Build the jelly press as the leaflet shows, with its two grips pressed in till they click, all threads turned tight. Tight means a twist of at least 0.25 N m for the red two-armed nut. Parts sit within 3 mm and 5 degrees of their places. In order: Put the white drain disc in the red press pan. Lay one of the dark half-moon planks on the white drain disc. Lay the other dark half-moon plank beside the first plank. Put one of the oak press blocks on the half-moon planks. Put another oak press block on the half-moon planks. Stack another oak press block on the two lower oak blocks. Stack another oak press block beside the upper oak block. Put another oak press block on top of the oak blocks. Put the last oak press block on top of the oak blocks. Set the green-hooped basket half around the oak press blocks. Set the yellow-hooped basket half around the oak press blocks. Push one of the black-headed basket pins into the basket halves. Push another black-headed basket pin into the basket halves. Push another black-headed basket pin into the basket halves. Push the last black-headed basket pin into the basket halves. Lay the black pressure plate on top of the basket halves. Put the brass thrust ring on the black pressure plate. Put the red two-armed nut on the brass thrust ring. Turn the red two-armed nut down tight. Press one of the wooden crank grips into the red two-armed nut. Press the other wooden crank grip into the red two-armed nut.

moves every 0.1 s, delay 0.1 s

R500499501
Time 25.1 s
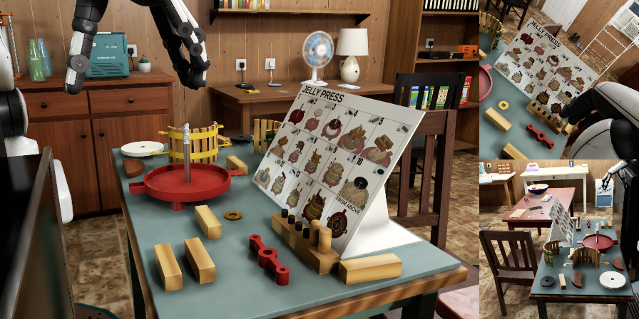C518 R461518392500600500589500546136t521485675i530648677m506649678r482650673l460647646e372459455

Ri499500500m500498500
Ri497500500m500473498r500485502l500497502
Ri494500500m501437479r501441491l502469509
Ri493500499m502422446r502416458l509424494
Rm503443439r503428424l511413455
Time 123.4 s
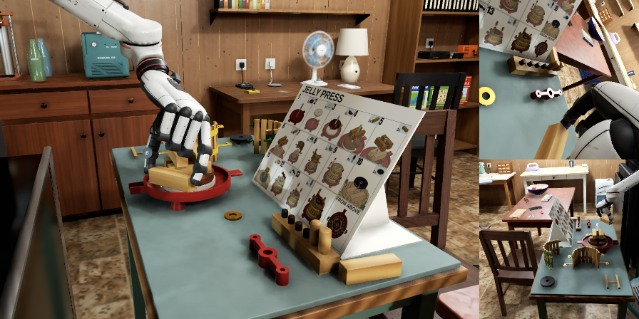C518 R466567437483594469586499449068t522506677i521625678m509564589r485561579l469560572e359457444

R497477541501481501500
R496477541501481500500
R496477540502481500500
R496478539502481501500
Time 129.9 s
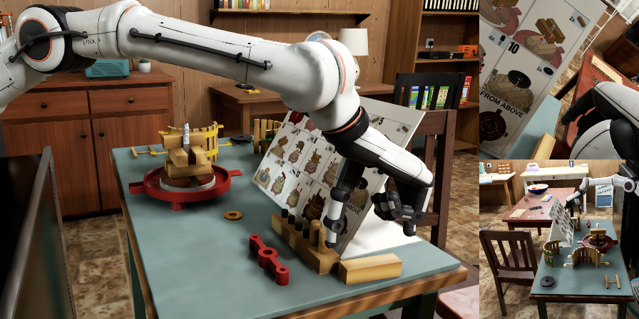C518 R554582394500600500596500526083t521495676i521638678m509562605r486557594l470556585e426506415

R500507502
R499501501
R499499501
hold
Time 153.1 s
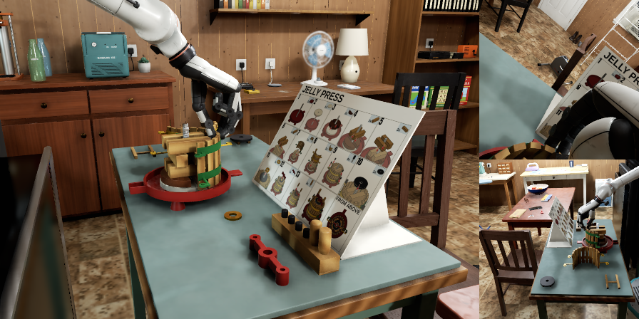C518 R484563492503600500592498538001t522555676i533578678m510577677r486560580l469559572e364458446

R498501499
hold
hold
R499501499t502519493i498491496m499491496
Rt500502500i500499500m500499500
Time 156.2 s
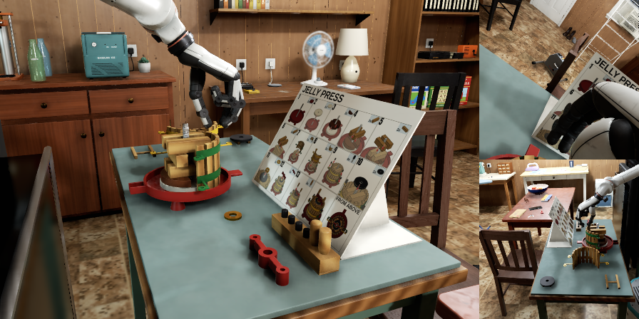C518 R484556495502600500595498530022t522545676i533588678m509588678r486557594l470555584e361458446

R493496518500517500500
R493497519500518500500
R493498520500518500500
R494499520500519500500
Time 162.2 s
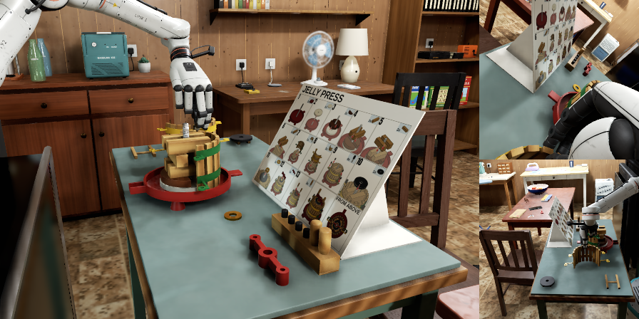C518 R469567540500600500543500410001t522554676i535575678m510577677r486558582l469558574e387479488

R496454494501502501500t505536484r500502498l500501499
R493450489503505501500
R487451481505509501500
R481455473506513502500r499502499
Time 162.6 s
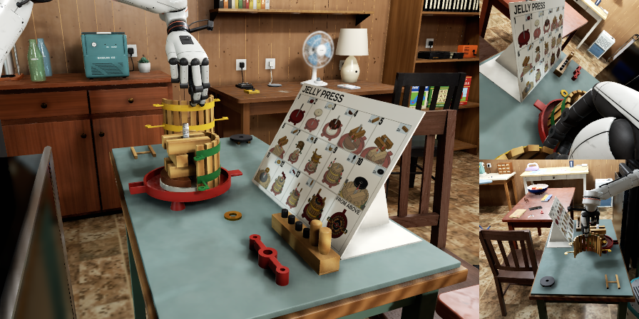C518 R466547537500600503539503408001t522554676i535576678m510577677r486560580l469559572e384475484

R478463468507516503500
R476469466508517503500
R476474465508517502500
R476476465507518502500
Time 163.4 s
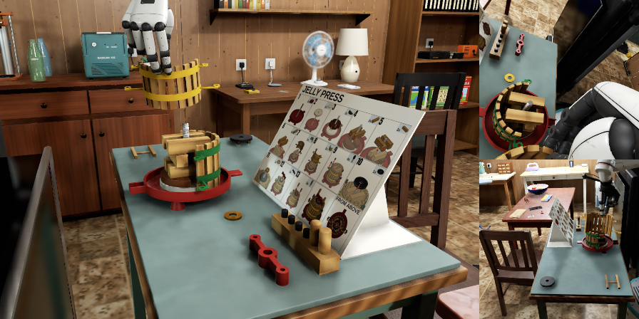C518 R448523511505597523490524403001t522554676i535575678m510577677r485561579l469559572e369461459

R484489471502519501500
R487491473501519501500
R490494475499519501500
R492497477498519502500
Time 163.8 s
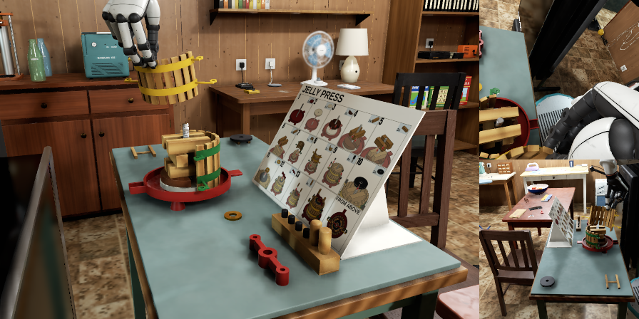C518 R443519499512596525463527411001t522554676i535575678m510577677r485561579l469559572e363458451

R494500479497519502500
R497502479497520502500
R499505481497519503500
R500507482496519504500
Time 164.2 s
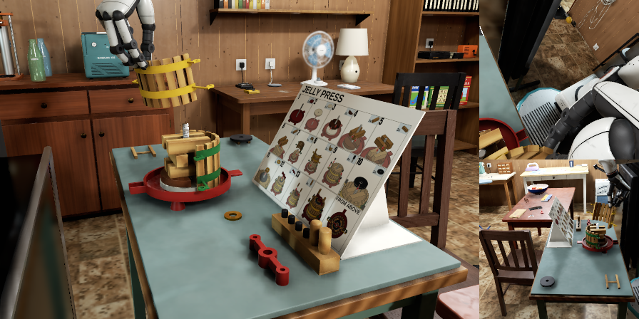C518 R441519490516597517438523425001t522554676i535575678m510577677r485561579l469559572e362458449

R502509485496518505500
R505511486496517506500
R507513487495517507500
R508516487495517507500
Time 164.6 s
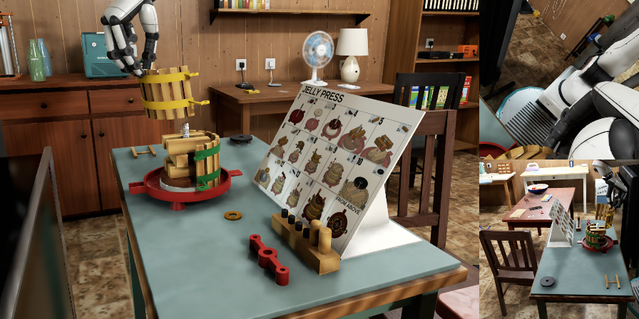C518 R442524483511599507419513443001t522554676i535575678m510577677r485561579l469559572e367459451

R509522489496516507500t506536484
R508528489496515506500
R505537492497510504500
R502542495499505501500
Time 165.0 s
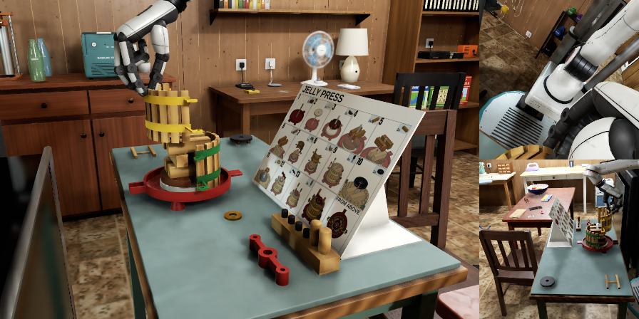C518 R445535478501600499407501463001t522554676i535576678m510577677r485561579l469559572e378462454

R499539499
R499531500
R499522500
R499514499
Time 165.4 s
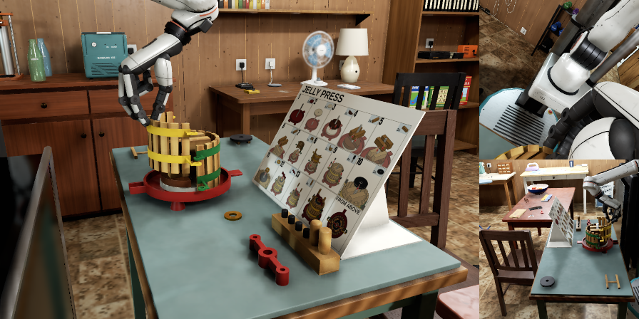C518 R446552478500600498406500466001t522554676i535576678m510577677r485561579l469559572e382464455

R499505499
hold
R499498499
hold
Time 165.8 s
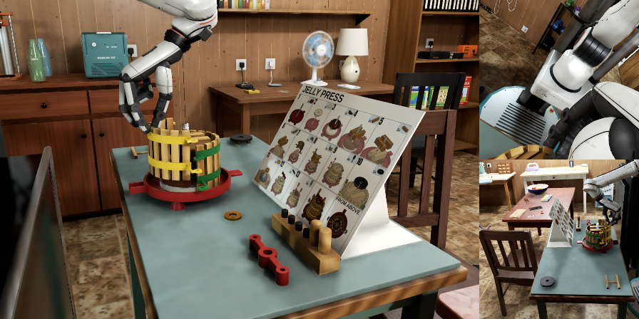C518 R446555478501600498406500465001t522554676i535576678m510577677r485561579l469559572e383464456

hold
hold
R500500499
R500502499500501500500
R500503499
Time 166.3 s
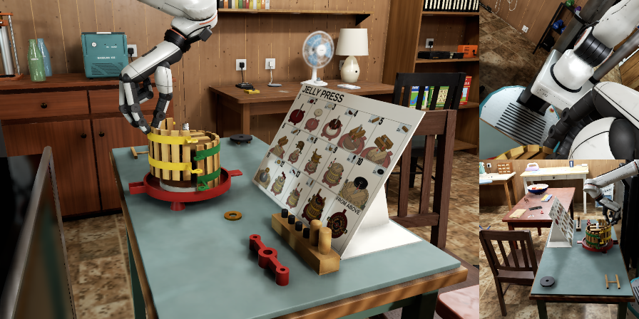C518 R446555477501600499406500465001t522554676i535576678m510577677r485561579l469559572e383464455

R500503500501501499500t506537484m498484492
R500504500
R500504499
R500503499501501499500
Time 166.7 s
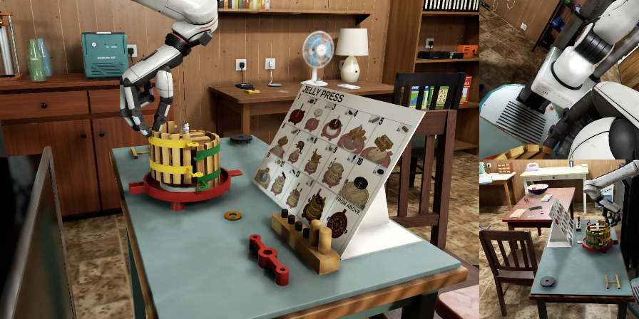C518 R446558478501600499406501467001t522554676i535576678m510577677r485561579l469559572e383464456

R500503499
R500503499
R500504500501501499500
R501504500
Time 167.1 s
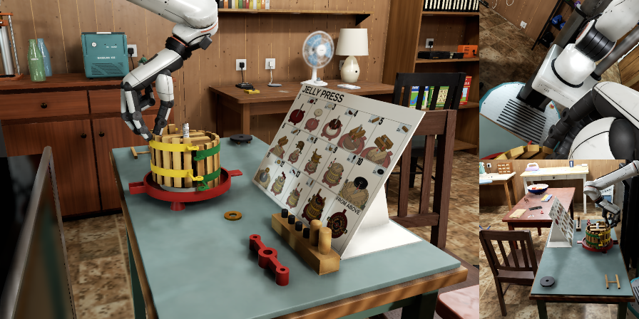C518 R447560478502600500405502468001t522554676i535576678m510577677r485561579l469559572e384464455

R501503499
R501503500
R501503500
R501503500t507537483
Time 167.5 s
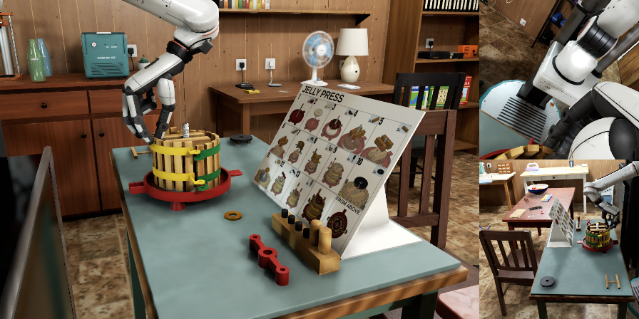C518 R447562478502600500405502468001t522554676i535576678m510577677r485561579l469559572e385465456

R501503500
R500502500
hold
hold
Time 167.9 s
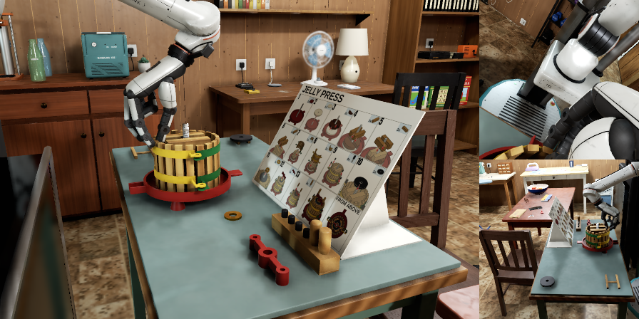C518 R448564478502600500405502468001t523554676i535576678m510577677r485561579l469559572e386465456

hold
R500499499
hold
R500499500501500500500
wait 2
R499499499
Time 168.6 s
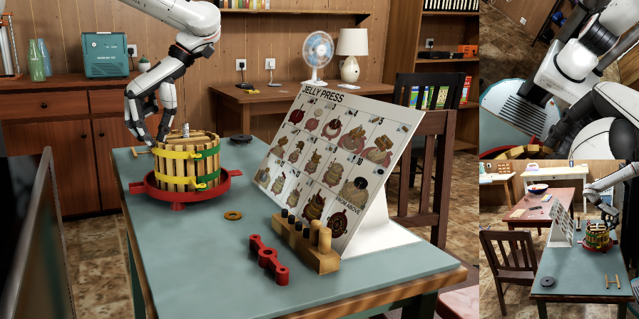C518 R448564478502600501405502468001t523554676i535576678m510577677r485561579l469559572e386465456

hold
hold
hold
R499499500
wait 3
R499500499500500500500t504519493i497491497m498491496
Rt500499500i500499500m500499500
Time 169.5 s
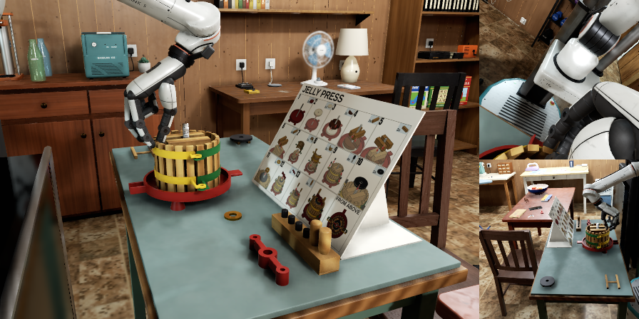C518 R448564478502600501405502468001t523554676i535576678m510577677r485561579l469559572e386465456

Ri500501500m500501500
R499499499t500499500i500502500m501502500
R498498499t500500499i500503500m500503500
R497498499t500499500i500503500m500503500
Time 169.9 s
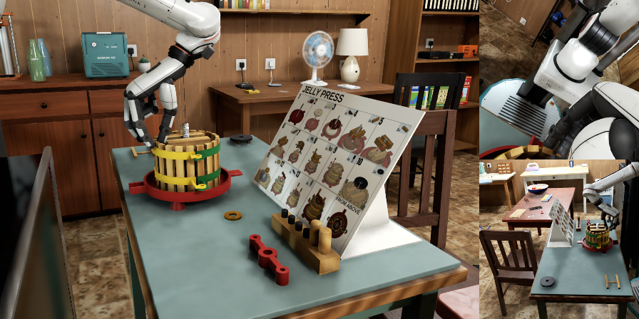C518 R448564478502600501405502468006t522551677i535577678m510578678r485561579l469559572e386465456

R497497499t500497500i500505500m500504500r500498505l501497503
R498495499i499504500m499503500l500498504
R499490499t499498500i499503500r500498510l501497508
R500486499t499500500r500499507l500500505
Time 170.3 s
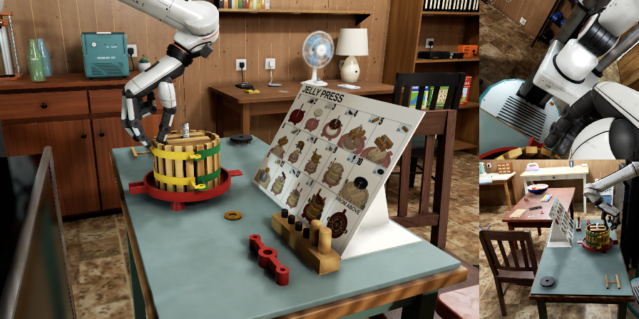C518 R447563478502600501405502468013t522548677i535582678m510583678r485559583l469557575e385465456

R499481500t499502500r500500505l501499503
R499479500r500500503l501500502
R499482499r500500503l501500502
R500487499l501500502
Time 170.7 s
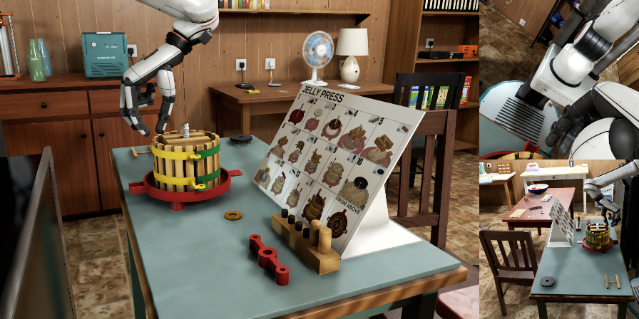C518 R447556478502600501405503468013t521549677i534583678m509583678r486558590l469556580e383464455

Rr500499502l500500502
hold
R499500500r500499501l501500502
hold
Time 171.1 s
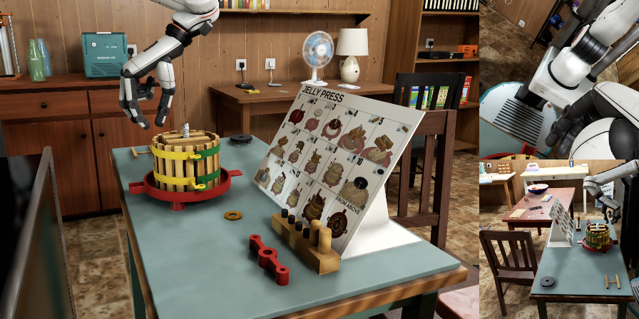C518 R447552478502600501405503468012t521550677i534583678m509583678r486557593l469556583e382464455

R499499499l501499501
Rt500493501i500510502m499496496
Rt500474504i499531505m498482479
Rt500455503i492551502m498476452
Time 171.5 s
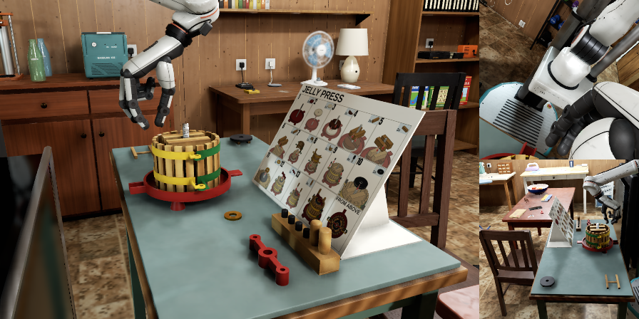C518 R447552478502600501405502468013t521549677i534585679m509582677r486557594l470555584e382464455

Rt501450499i492550497m500484439
Rt500459495i493535494m501498452
Rt500476495i493516495m502503476
Rt500479495
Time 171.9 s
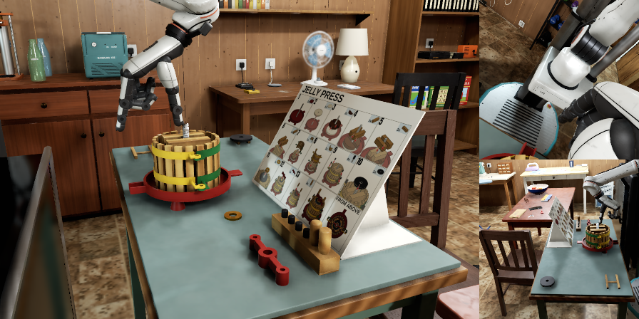C518 R447552478502600501405502469078t522502679i527643679m508560613r486557594l470555585e382464455

Rt500477494
R503498500t500488497i499497501
R504493499t500497498i500492502
R506488498t500501498i500489502
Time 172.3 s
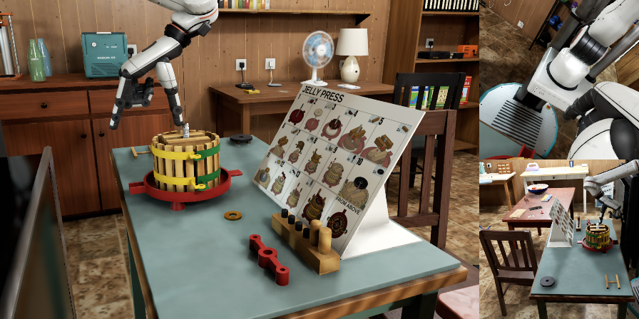C518 R446552478501600501405501469084t522499679i521648676m509561606r486557594l470555585e382464455

R509488494499499499500i500489501
R512493491499497500500t500506499i500489500
R516497487498496500500t500508499i500490499
R520500483498496499500t500509500i500490500
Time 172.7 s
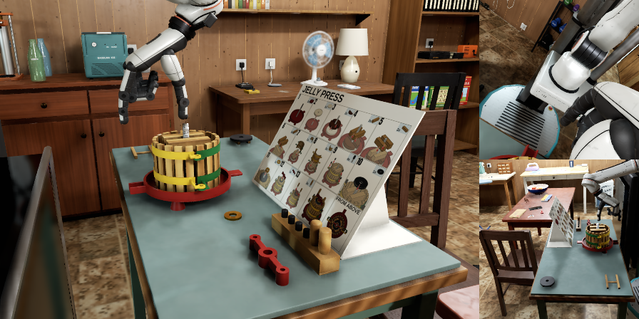C518 R450548476502600500406502466075t522501677i521633678m509561606r486557594l470555585e384464455

R525504480497495499500t500511500i500489500
R527506479497494499500t500511500i500487500
R528507478497494499500t500509500i500489499
R528507477497494498500t500508497i500488489
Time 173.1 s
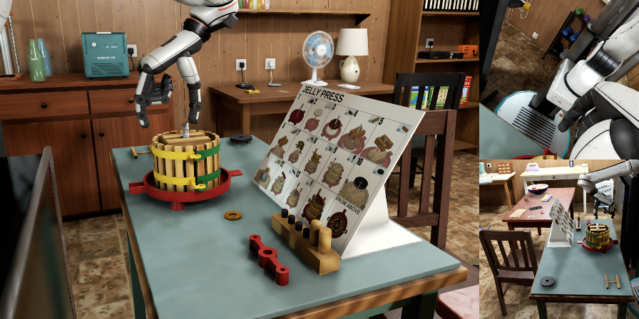C518 R461550468502600497409501459055t522514677i522619678m509561606r486557594l470555585e391468455

R529508477497494498500t500508491i501488481
R529508478497494498500t500510484i502489481
R528508478497494498500t500507486i502491489
R528509477497494498500i502490496
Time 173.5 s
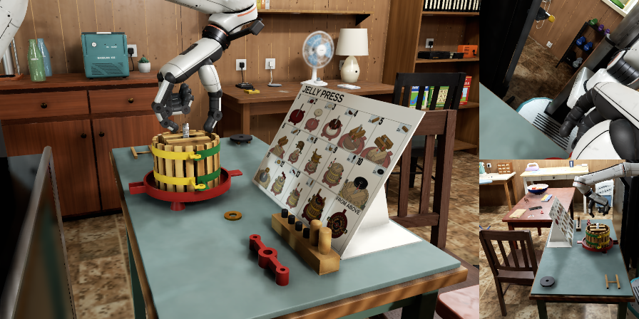C518 R474553458504600493413500451034t522526668i523602660m509561606r486557594l470555585e400472456

R528510477497494498500t502506492i501494499
R527511479497494498500t502511494i500495500
R528511478497494498500t502511496i500497500
R528512479497494498500t501508499
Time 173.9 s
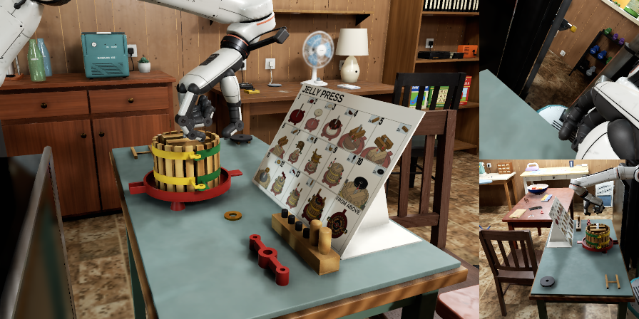C518 R486558448505599490417499444022t523534656i524593656m509561606r486557594l470555585e408478455

R527513478497494498500t500499500i500498500
R526514479497494498500t500499498i501494498m500501498r500500498l500501499
R527515479497494497500t500499500i500499500m500501500r500501500l501500500
R527516480497494497500t500502499i500498499
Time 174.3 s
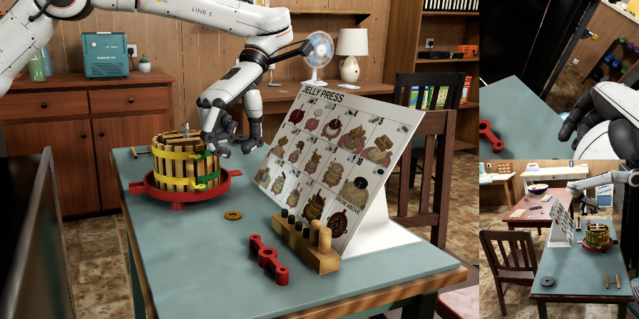C518 R498564439507599486422497437015t524539655i525590656m509561605r486557593l470555584e416486454

R526516479498494497500t500503501i499502501r500500501l500500501
R526517480498494497500
R525516481497494497500
R525517481497494498500i500501500
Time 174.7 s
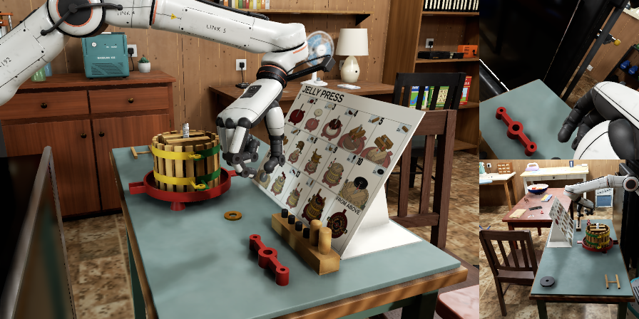C518 R510571430511598484428497431013t524542655i525590657m509562605r486557594l469556585e423494452

R525516481498495498500l501500500
R524515482498495497500
R521513484498495497500
R517511487498496498500
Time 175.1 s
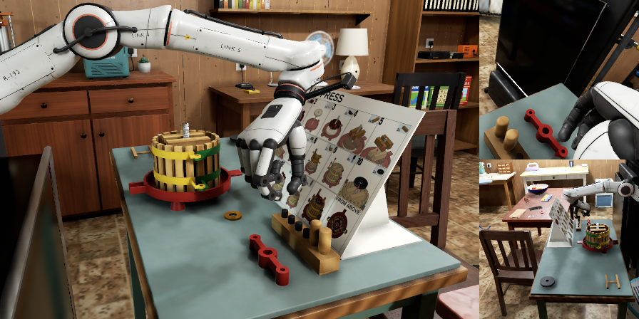C518 R521579421514597482433495426013t524542655i525591657m509562606r486557594l470556585e429504450

R514509489499496498500
R512507491499497498500
R509504493499498498500
R507504495499498499500
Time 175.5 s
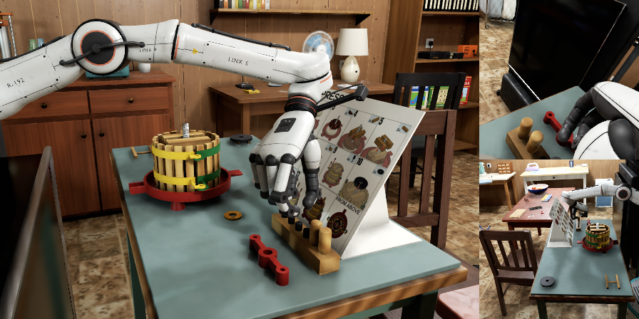C518 R528583416516597481437495423013t524542655i525591657m509562606r486557594l470556585e433510449

hold
hold
hold
hold
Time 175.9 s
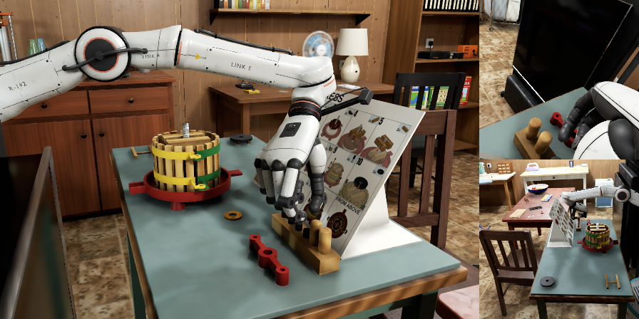C518 R530585415517597480438495422013t524542655i525591657m509562606r486557594l470556585e434513449

hold
hold
hold
R499498501
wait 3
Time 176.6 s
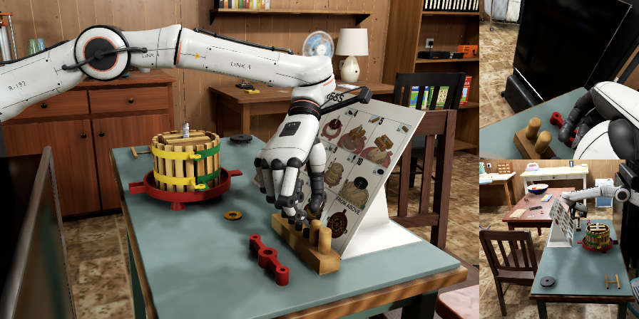C518 R530584415517596480438495422013t524542655i525591657m509562606r486557594l470556585e433512449

R499506500
R499513500
R499518500
R499518500
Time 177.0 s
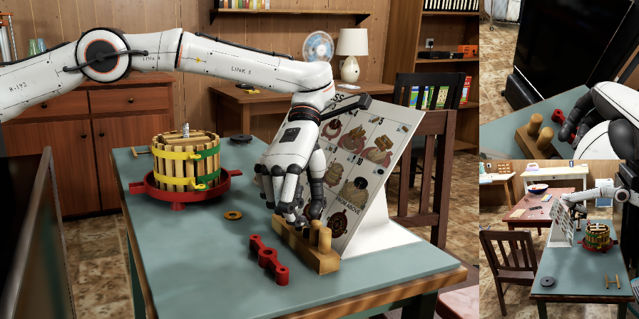C518 R531588415517596480438495422013t524542655i525591657m509562606r486557594l470556585e434513449

R499515501
R499510501
R498504500
hold
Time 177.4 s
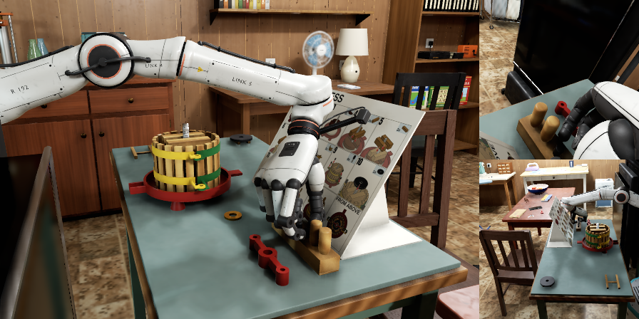C518 R530594415517596480438495422013t524542655i525591657m509562606r486557594l470556585e435516449

R499498500
hold
Rt500503500i500497500
Rt500505500i500495500
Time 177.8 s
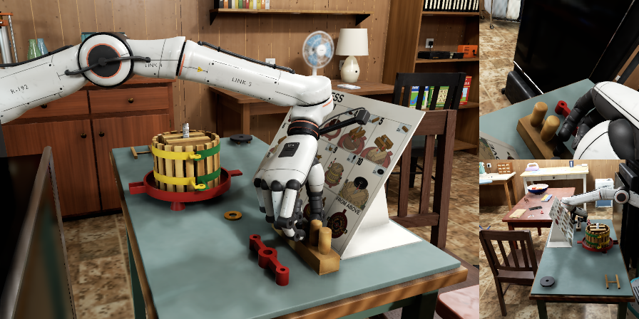C518 R530594415517596480438495422013t524542655i525591657m509562606r486557594l470556585e435515449

hold
Rt500503500i501495500
Rt500502500i501495500
Rt500502500i501495500
